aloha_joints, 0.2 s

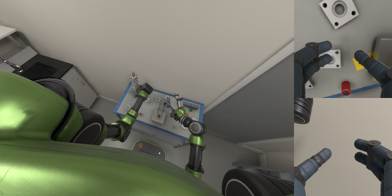R joints -8 -24 132 49 -67 -22, 453 -19 343, 77 63 14, 21 -45 87, 35, tips 0 -27 145, 12 26 146, -12 25 147. L joints -7 5 92 -37 -83 -110, 521 234 74, -1 0 -100, 45 89 0, 35, tips 0 27 145, 12 -25 147, -12 -25 147. Torso joints 772. Base. Camera 94 23 910, 46 17 -87, 34 -94 0
[-0.123, 0.083, 1.614, -0.654, -1.456, -1.927, 0.28, 0.000, 0.027, 0.145, 0.012, -0.025, 0.147, -0.012, -0.025, 0.147, -0.140, -0.425, 2.305, 0.861, -1.169, -0.382, 0.28, 0.000, -0.027, 0.145, 0.012, 0.026, 0.146, -0.012, 0.025, 0.147, 0.772, 0.000, 0.000, 0.000]

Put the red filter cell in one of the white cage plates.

[-0.129, 0.224, 1.437, -0.553, -1.223, -2.187, 0.28, 0.000, 0.027, 0.145, 0.012, -0.025, 0.147, -0.012, -0.025, 0.147, -0.062, -0.373, 2.304, 0.669, -1.358, -0.616, 0.28, 0.000, -0.027, 0.145, 0.012, 0.026, 0.146, -0.012, 0.026, 0.147, 0.772, 0.000, 0.000, 0.000]
